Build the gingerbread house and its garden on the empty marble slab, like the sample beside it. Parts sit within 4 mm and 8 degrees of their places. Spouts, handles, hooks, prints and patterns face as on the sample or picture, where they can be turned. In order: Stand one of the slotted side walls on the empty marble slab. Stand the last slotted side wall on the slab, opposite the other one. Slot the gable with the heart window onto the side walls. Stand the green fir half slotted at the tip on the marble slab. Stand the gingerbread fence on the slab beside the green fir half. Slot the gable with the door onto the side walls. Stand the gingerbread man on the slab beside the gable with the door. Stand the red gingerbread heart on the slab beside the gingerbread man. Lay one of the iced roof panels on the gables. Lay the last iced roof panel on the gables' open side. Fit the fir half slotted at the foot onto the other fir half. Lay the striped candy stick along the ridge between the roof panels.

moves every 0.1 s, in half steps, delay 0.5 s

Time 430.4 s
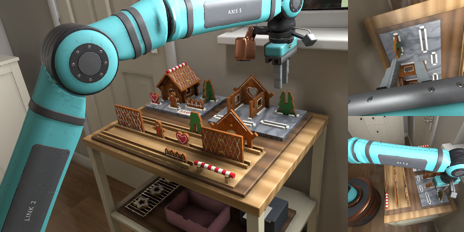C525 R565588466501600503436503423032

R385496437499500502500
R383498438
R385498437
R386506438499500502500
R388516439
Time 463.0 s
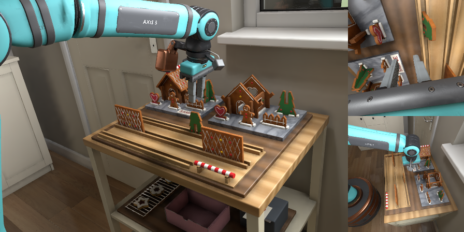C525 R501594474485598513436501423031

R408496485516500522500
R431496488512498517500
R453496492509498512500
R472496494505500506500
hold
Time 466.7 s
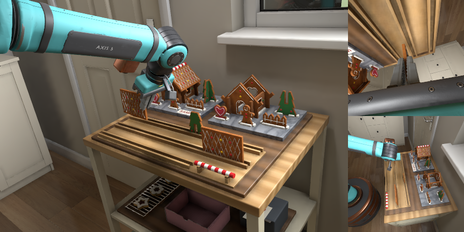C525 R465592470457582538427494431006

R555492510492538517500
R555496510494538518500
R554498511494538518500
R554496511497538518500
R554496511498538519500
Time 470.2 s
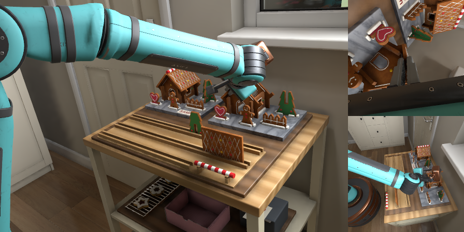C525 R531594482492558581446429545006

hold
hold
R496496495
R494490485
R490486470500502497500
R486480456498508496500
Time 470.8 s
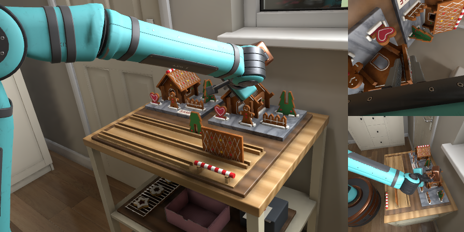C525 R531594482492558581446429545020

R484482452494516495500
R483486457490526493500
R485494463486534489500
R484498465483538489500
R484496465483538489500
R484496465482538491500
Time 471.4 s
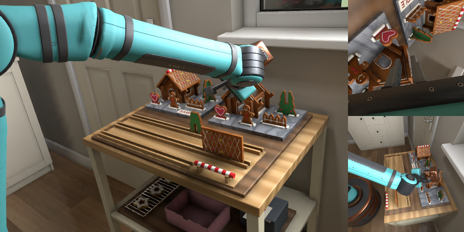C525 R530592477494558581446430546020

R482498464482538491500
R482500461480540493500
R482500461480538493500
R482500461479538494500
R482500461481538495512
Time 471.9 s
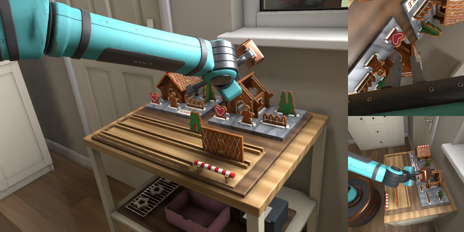C525 R527591468518566573456439566020

R480498460481540495500
R480500460480540497500
R480498460478540499500
R480498457480540500500
R480498457480540500500
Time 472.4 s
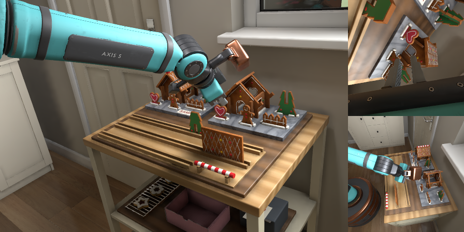C525 R523591460541574553476453585020

R478498456480540500500
R477498457479540501500
R474498458479540504500
R474500458479538504500
R474500458481538505500
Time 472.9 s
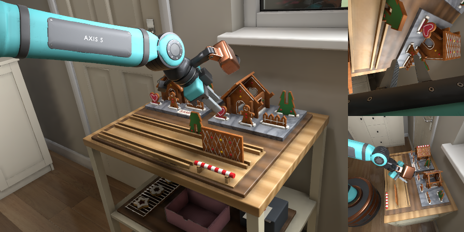C525 R518592450556580523507468595032

R473500459480538507500
R472498461481538508500
R472500464483536509500
R476498469487530507500
R483500477490522507500
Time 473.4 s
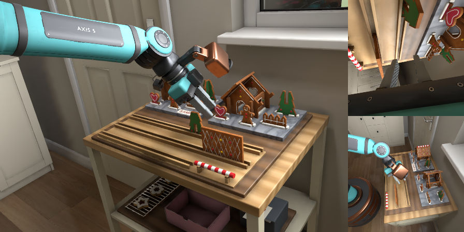C525 R513592441557582495534482592032

R489500484494512505500
R496500492496506502500
R498498496
hold
hold
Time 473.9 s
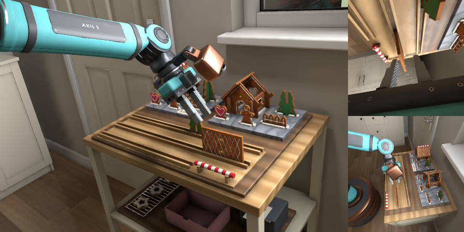C525 R507592432547582467561497580032

hold
hold
hold
R500498497
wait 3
R498506499
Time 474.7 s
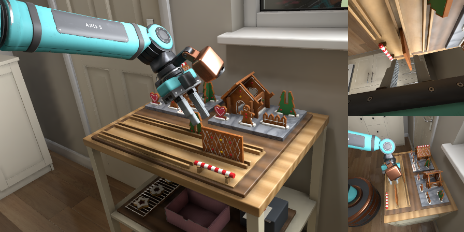C525 R506592431545582464564500577032

R498518499
R498536499
R500550497
R500554497
R500550497
R498538499
R498524499
R498510499
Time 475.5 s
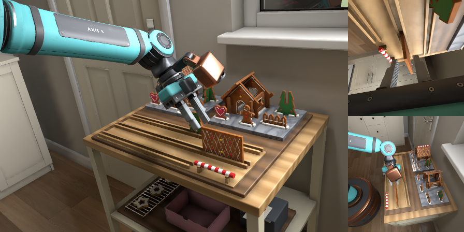C525 R506597431545582463564500577032

hold
hold
R498498499500500500474
hold
hold
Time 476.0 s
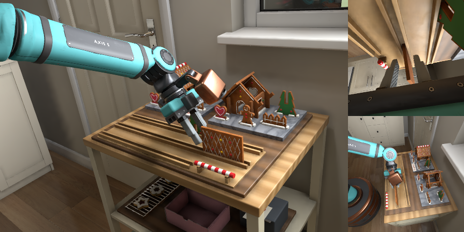C525 R506606431545582463564500577032

hold
R500490497
R500480497
R502466501500498500500
R504454505498492503500
R510442510495486506500
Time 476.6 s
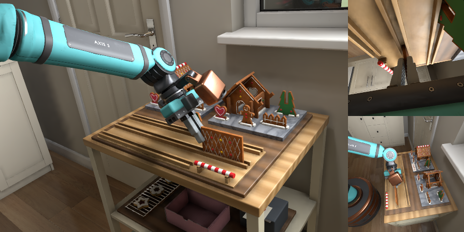C525 R506607431545582463564500577006

R516432515492478507500
R523422523491472508500
R528414526487468510500
R531416529486464509500
R531430529484462508500
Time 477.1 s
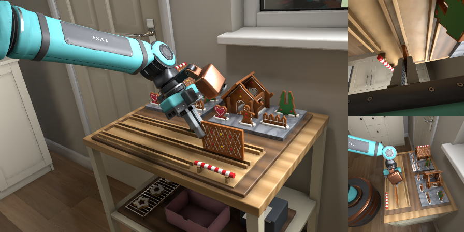C525 R506602431545582464562501578006

R530450530484462508500
R530468530482462507500
R531484529482462504500
R531492529482462504500
R532494530483462502500
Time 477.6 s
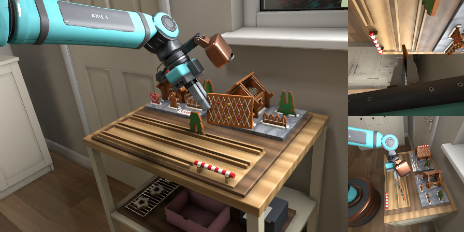C525 R512584437546582467543512590006

R532496530482462501500
R532496530481462498500
R532496530481462498500
R532496530482462497500
R532494530484462495500
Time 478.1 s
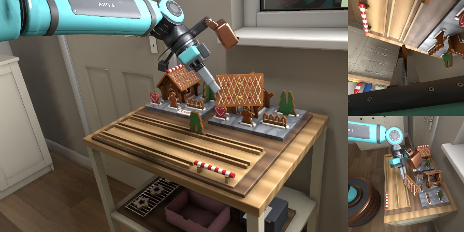C525 R519577444551581470513527595006

R532494530482462494500
R532496530483462492500
R531500532484462491500
R531502532484462491500
R533508533486462489500
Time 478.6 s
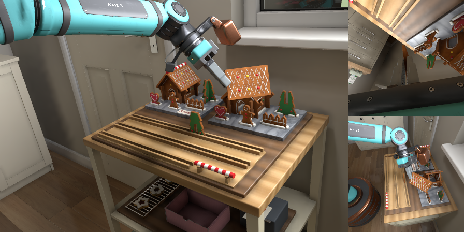C525 R527577451559577475484541590006

R533518533487462487500
R533530533488462486500
R531538532488464486500
R528542529488466486500
R523538525491470488500
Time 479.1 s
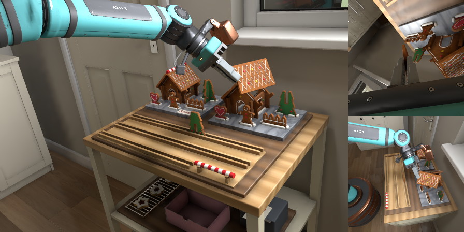C525 R535577459570570485461555574006

R517528521494478491500
R510516513498486493500
R505508506498492496500
R502502501
hold
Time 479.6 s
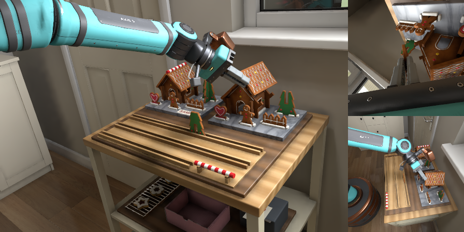C525 R543584467579562500448567554006

hold
R497504500
R493512502
R491518506
R489518504502498501500
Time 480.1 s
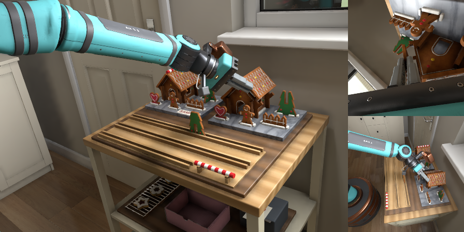C525 R546589470581558507445571545006

R492514504
R494510501
hold
hold
hold
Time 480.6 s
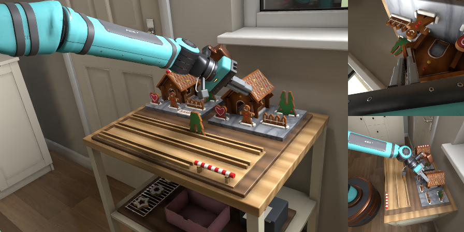C525 R545592471581558507445571545006

R500498497500500500514
hold
hold
hold
hold
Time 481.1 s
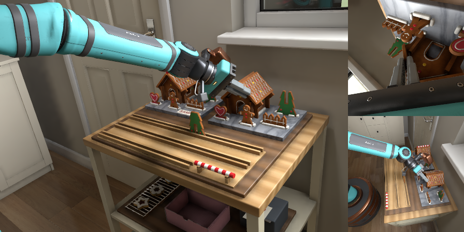C525 R544594471581558508445570545006

R489494494
R479488489
R466482482502504501500
R459480478503508502500
R459486481505518506500
R467494484507526510500
R470498487507532513500
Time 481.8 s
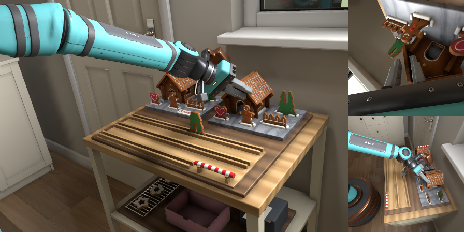C525 R544594471581558508445570545020

R469500488510536513500
R466498489512538514500
R467498487515538514500
R467500487516538512500
R467500490516538509500
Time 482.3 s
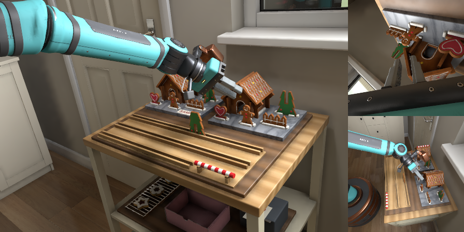C525 R535591467579561502447567552020

R467500490516538509500
R467500490516538509500
R469498488517538508500
R467498490518538506512
R467500490519538505500
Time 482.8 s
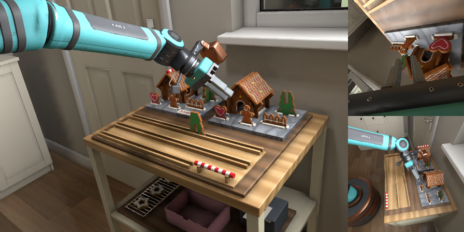C525 R528592465571570487459555573020

R466500492519538502500
R466500492519538502500
R466500492517538501500
R467498490518538499500
R469498491520538497500
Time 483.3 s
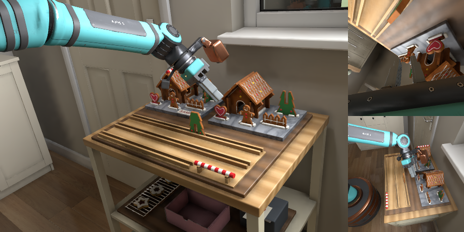C525 R521592463560576476481542589020

R467498490518538496500
R469498491518538496500
R469498491516538495500
R469498491516538492500
R468498493514536491500
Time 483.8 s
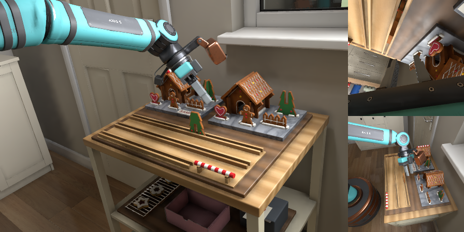C525 R513593462551581471510528596032

R469498491516536489500
R473496492513532490500
R478496493510528493500
R484498495506520495500
R490498497505514496500
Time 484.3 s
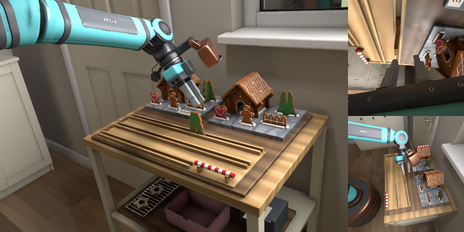C525 R506593460546583468540513591032

hold
hold
R500498497
hold
hold
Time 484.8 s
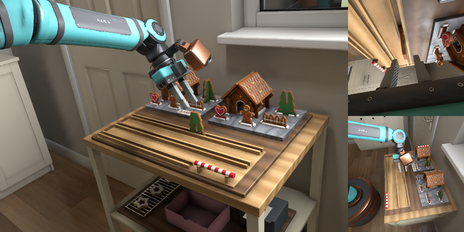C525 R500593459543583465562500578032

R500504497
R498514499
R498532499
R498544499
R500548497
R500542497498500499500
R500530497
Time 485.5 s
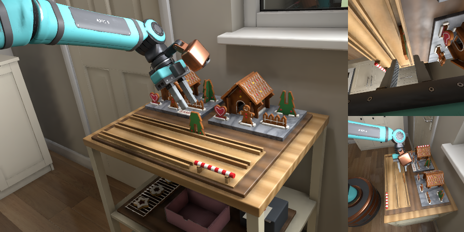C525 R499593459543583465564500577032

R498518499
R498508499
hold
R500498497
R500496497502500501475
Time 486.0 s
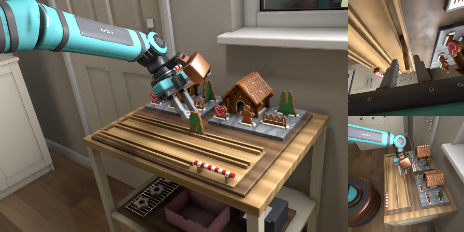C525 R499602459543583465563500577032

hold
R500498497
hold
R500496497500500500497
R500486497
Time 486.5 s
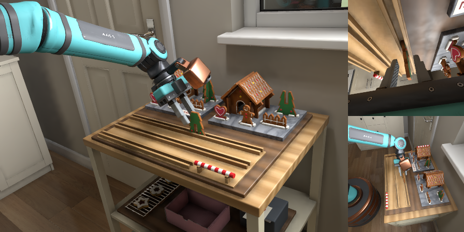C525 R499605459544583464563500577032

R501472498
R508456499501494498500
R520446500501488498500
R536432502500478500500
R550422503500470500500
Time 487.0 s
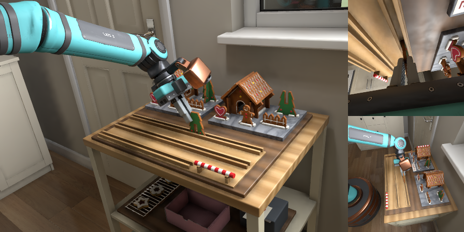C525 R499605459543583465563500577007

R562416505500462500500
R566420506501458498500
R569436505500456497500
R571452506500456497500
R572472508501456498500
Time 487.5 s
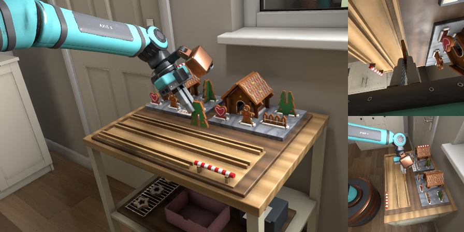C525 R504594460546583469556500583006

R571486509500456500500
R570496508501456498500
R570498508501456498500
R568498507501456498500
R568498507500456500500
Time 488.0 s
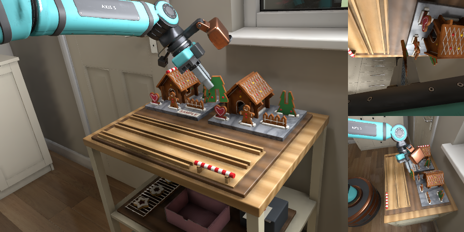C525 R518580461554583484528500596006

R567498508501458498500
R567496508501456498500
R567496508501456498500
R568498507500456500500
R565498507500456500500
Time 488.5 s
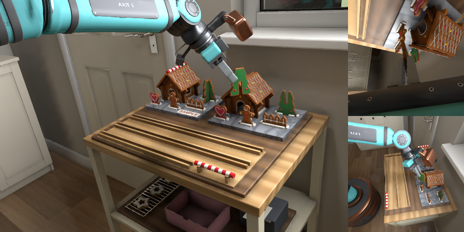C525 R536579464556583506489500599006

R565500507500456500500
R564502506501456498500
R562504507503458500500
R556504505503462500500
R549504505500466500500
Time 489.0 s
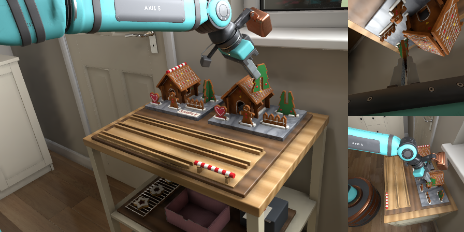C525 R550578466551583523459501591006

R533500503500476500500
R522500501500484500500
R507498500501492498500
hold
hold
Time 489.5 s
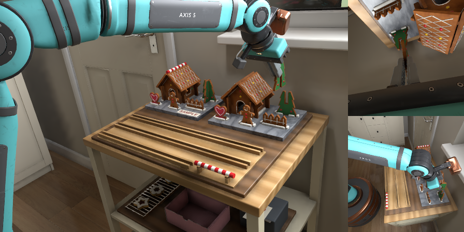C525 R567580467539583540429500570006

hold
hold
hold
hold
R497496500
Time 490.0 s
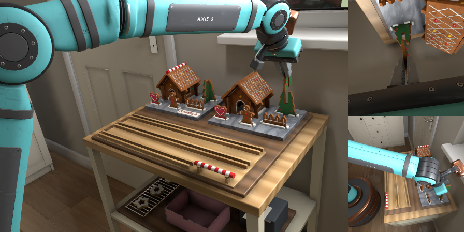C525 R571580468535583544422500563006

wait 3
R497506500
R497514500499500502500
R497520500
R497522500
R498526499
R498534499
R498542499
R497546500
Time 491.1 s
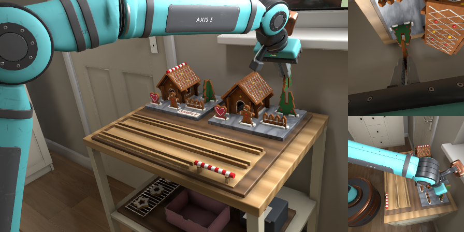C525 R571581468535583544422500563006

R497548500
R498548499
R498546499
R498540499
R498528499
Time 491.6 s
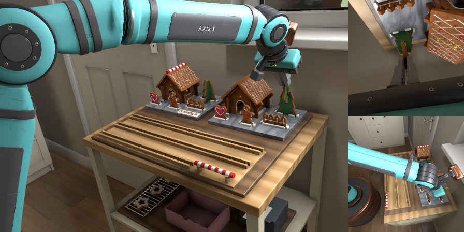C525 R570590468535583543422500563006

R498518499
R498508499
hold
hold
R499498502500500500526
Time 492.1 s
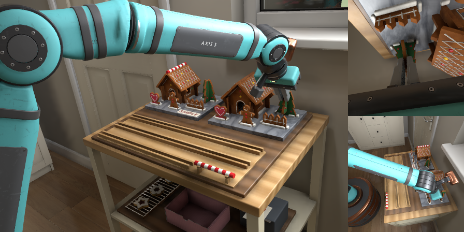C525 R571600468535583543422500563006

hold
hold
R498496499
R497494498
R498484499
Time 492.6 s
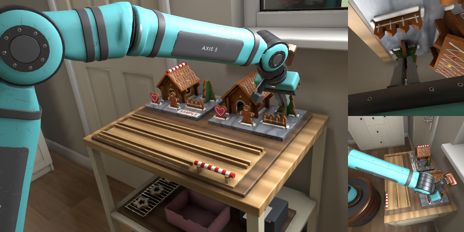C525 R570603468535583543422500563006

R498470499
R498448499
R495436496500502500500
R489446489500508500500
R479468479500516500500
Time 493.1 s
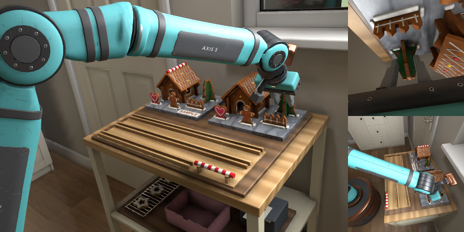C525 R570603468535583543422500563032

R464486465499526502500
R453494456498532503500
R445498447498538503500
R441498445498542503500
R439498441496544502500
